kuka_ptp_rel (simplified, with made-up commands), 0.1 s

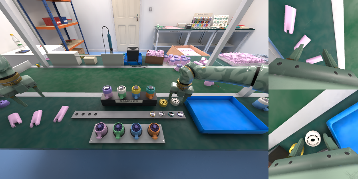R joints 116 39 -116 83 -104 84 -144, 607 -263 21, -1 0 -100, -34 -94 0, 66. L joints 129 68 -121 72 132 -99 91, 551 541 93, 0 -1 -100, 86 -51 1, 66. Torso joints 168. Base. Head 0 42. Camera 232 0 455, 74 0 -67, 0 -100 0

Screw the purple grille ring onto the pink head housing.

R: PTP_REL {A1 0.04, A2 -0.09, A3 -0.13, A4 0.04, A5 -0.16, A6 0.10, A7 0.12}
R: GRIP(60.4)
